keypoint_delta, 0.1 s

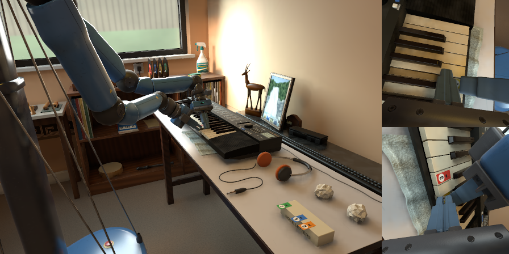R 10 399 1124, 71 65 26, 61 -76 23, 4. L 51 403 1134, 20 82 -54, -94 0 -34, 0. Base. Camera 462, -2 33 94, 100 5 0

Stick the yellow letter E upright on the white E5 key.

R495505498498503500503496502 L500503500500501500500501500 B500500500
